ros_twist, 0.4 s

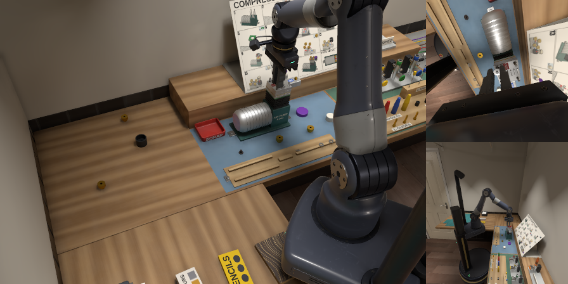R 373 -333 190, 0 0 -100, 77 -63 1, 15. Base. Camera 79 685 964, 32 -63 -71, -89 -46 1

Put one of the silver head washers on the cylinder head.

twist: {linear: {x: -0.001, y: 0.000, z: -0.018}, angular: {x: 0.00, y: 0.00, z: 0.00}}
gripper: {position: 0.000}
cmd_vel: {linear: {x: 0.000, y: 0.000}, angular: {z: 0.000}}
